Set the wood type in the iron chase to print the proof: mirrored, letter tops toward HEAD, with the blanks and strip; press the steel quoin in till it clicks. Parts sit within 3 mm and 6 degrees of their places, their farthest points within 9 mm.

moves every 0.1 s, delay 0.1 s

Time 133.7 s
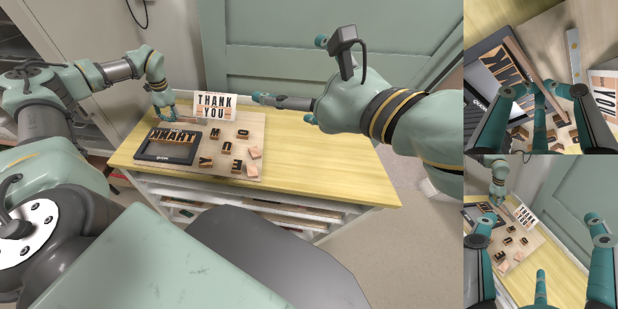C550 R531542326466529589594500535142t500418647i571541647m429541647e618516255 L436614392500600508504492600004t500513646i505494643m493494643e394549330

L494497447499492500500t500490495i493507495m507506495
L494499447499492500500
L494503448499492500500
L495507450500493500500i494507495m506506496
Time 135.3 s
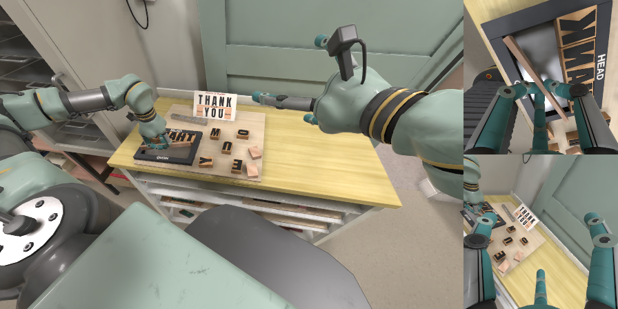C550 R531542326466529589594500535142t500418647i571541647m429541647e618516255 L432624364500600508490492599005t500513646i505494643m493494643e379553314

L500510499501509500500
L499507499500513500500
L499503499500516500500
L499502499500516500500
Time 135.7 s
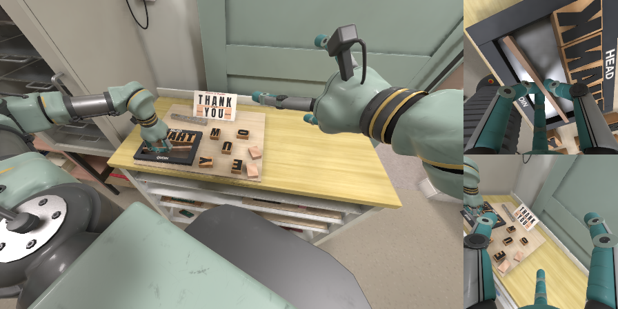C550 R531542326466529589594500535142t500418647i571541647m429541647e618516255 L432627364501600508503492600005t500513646i505494643m493494643e379553314

L500500498501513500500
L500500498501509500500
L500499498500505500500
hold
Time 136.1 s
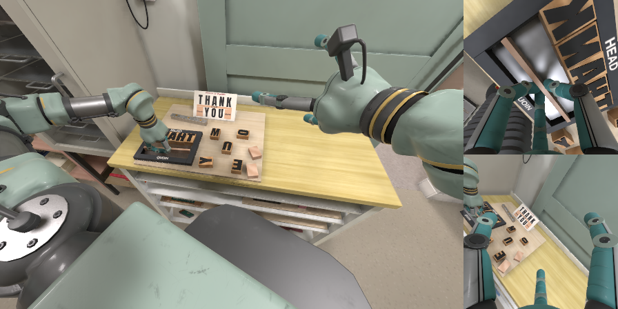C550 R531542326466529589594500535142t500418647i571541647m429541647e618516255 L432628364502600508515492598005t500513646i505494643m493494643e379553314

L501498499500501500500
hold
hold
Lt500493497i495505497m504504497
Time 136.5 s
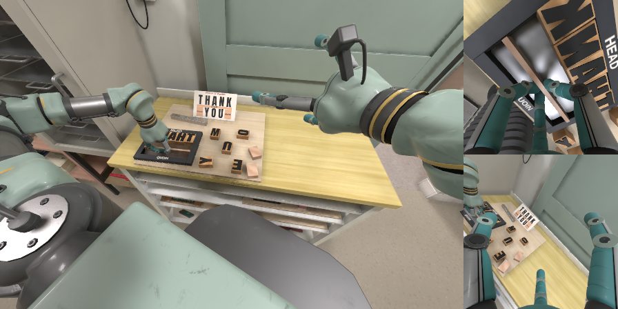C550 R531542326466529589594500535142t500418647i571541647m429541647e618516255 L432628364502600508516492598005t500513646i505494643m493494643e379553314

Lt500498499i498502499m501501499
Lt500501500i501500500m499500500
Lt500502500i502499500m498499500
Lt500503500i503498500m497499500
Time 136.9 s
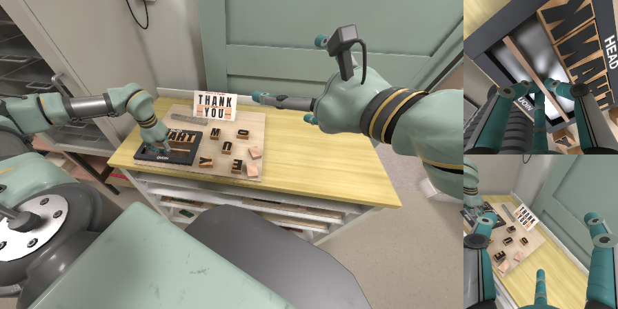C550 R531542326466529589594500535142t500418647i571541647m429541647e618516255 L432628364502600508516492598008t500516646i506493644m491493644e379553314

Lt500503499i504498500m496498500
Lt500512500i514493502m488494502
Lt500514500i518492502m484492502
Li516494502m486493502
